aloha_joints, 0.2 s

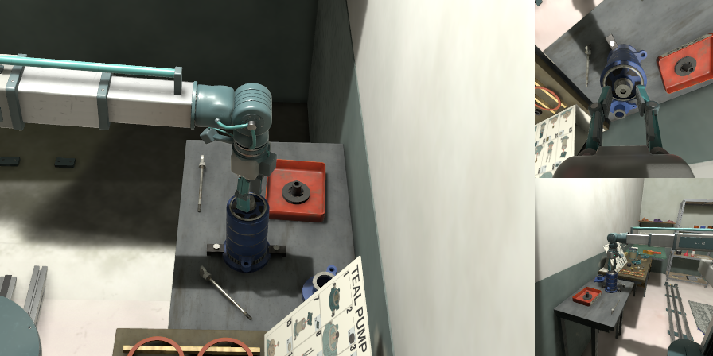R joints 0 87 125 125 0 -87 27, 759 -5 147, 0 0 -100, 46 89 0, 39. Torso joints 706. Base. Camera 745 -977 1252, 3 68 -73, 100 0 4
[0.006, 1.511, 0.125, 0.125, -0.003, -1.510, 0.470, 0.41, 0.706, 0.000, 0.000, 0.000]

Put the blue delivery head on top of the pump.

[0.001, 1.524, 0.133, 0.133, -0.034, -1.520, 0.302, 0.41, 0.706, 0.000, 0.000, 0.000]
